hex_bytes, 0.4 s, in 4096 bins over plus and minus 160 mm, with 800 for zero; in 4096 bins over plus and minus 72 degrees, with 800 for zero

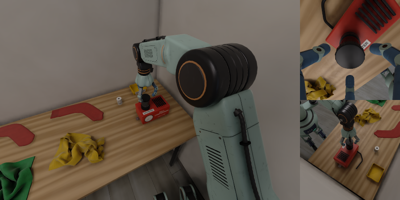R -28 462 490, 0 100 0, 61 0 -80, 77, tips 0 -46 146, 40 23 147, -40 23 147. Camera 657, 0 72 70, 100 0 0

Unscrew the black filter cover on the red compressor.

80180D8BA80080080685C8008438007C97E48008377E5800
